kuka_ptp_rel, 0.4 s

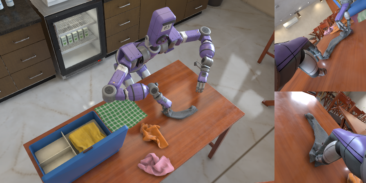R joints 111 66 -83 136 55 -60 46, 458 -139 35, 3 2 -100, 86 51 3, 0, tips 15 38 125, 22 50 125, 4 50 126, -13 47 122. L joints 108 81 -83 126 104 -23 -26, 481 160 74, 24 -35 -91, -52 74 -42, 30, tips 15 -24 125, 21 -69 126, 4 -69 125, -13 -69 122. Torso joints 261. Base. Camera 1142 -976 1486, -50 41 -77, 61 80 3

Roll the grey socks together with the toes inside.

R: PTP_REL {A1 6.09, A2 -9.60, A3 0.95, A4 -9.94, A5 14.12, A6 -11.51, A7 -5.12}
R: GRIP(0.3)
L: PTP_REL {A1 0.04, A2 0.04, A3 0.01, A4 0.11, A5 -0.15, A6 -0.02, A7 0.20}
L: GRIP(30.2)
